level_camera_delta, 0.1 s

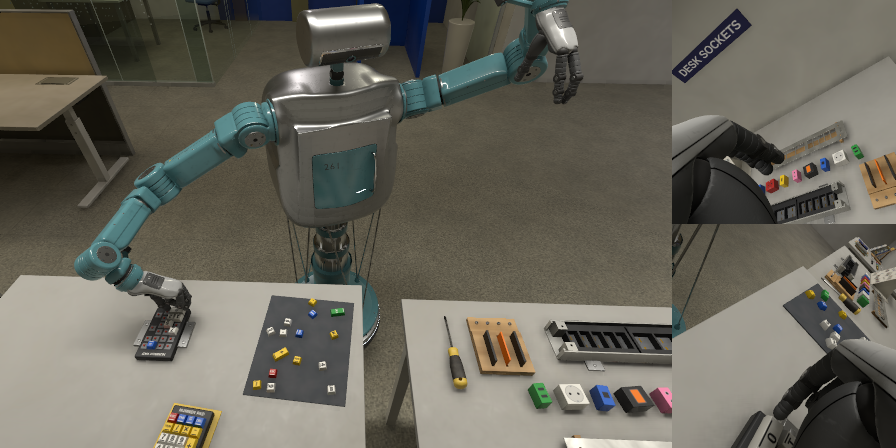R -407 776 523, 0 100 0, 100 0 0, 18, tips 16 24 124, 17 69 125, 7 45 63. L 422 289 735, 0 100 0, -35 0 94, 96, tips 15 12 123, 21 -106 124, 4 -106 125. Base. Camera 819, 0 68 73, 100 0 0

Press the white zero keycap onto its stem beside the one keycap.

R508483499500500500494t500507499i499496499m499499511 L500500500 B500500500
